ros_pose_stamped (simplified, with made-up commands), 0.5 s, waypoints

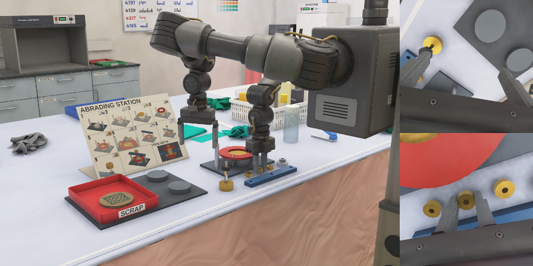R 467 -36 19, 0 0 -100, -16 -99 0, 26. L 519 233 172, 0 0 -100, 90 44 0, 110. Base. Camera -500 1137 596, 72 -64 -28, -67 -74 -2
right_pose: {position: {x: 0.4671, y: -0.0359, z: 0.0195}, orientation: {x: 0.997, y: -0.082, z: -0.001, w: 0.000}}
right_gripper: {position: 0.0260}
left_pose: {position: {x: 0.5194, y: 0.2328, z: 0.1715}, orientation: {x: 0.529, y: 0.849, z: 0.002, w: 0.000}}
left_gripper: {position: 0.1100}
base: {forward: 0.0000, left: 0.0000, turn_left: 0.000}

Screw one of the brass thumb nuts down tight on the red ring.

right_pose: {position: {x: 0.4708, y: -0.0364, z: 0.0954}, orientation: {x: 0.944, y: 0.329, z: 0.001, w: -0.001}}
right_gripper: {position: 0.0142}
left_pose: {position: {x: 0.5193, y: 0.2327, z: 0.1716}, orientation: {x: 0.529, y: 0.849, z: 0.002, w: 0.000}}
